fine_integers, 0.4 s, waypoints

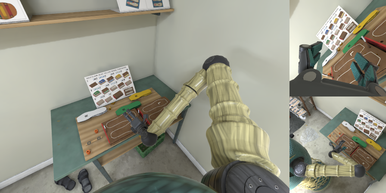R 618 -170 203, 95 10 -28, -20 -46 -86, 93. Base. Camera 125 -37 843, 67 -32 -67, -43 -90 0
61844,-16998,20309,-18182,10059,-12774,9264,0,0,0

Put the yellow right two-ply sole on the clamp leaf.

69100,-20405,18770,-24350,5634,-13075,11155,2,1,1
